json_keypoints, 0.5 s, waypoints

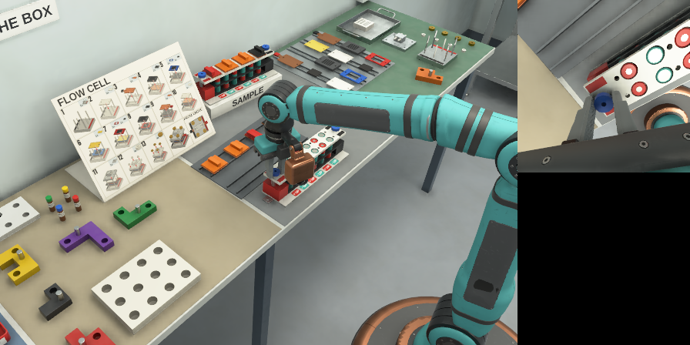R 565 272 93, 0 -1 -100, -4 -100 1, 25. Camera -273 859 1030, 62 -39 -68, -51 -86 3
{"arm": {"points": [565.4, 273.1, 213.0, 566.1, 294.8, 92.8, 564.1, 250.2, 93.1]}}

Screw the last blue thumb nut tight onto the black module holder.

{"arm": {"points": [564.4, 272.9, 213.5, 581.8, 279.4, 93.5, 547.3, 266.9, 93.5]}}
